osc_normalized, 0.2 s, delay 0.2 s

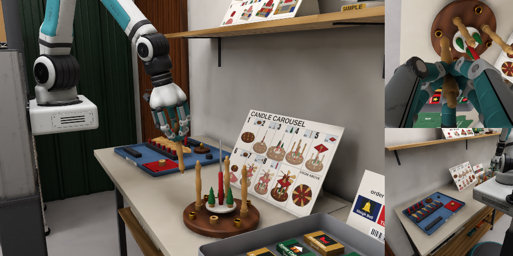R 341 -351 267, 21 -10 -97, 77 -59 23, 8, tips 0 -13 146, 12 -4 147, 6 9 147, -7 9 146, -11 -4 146. Base. Camera -14 -1262 506, 39 89 -22, 91 -41 -2

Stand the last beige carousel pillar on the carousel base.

[0.180, -0.182, -0.203, 0.009, 0.065, -0.015, 1.00, 0.000, 0.000, 0.000, 0.000, 0.000, 0.000, 0.000, 0.000, 0.000, 0.000, 0.000, 0.000, 0.000, 0.000, 0.000, 0.000, 0.000, 0.000]
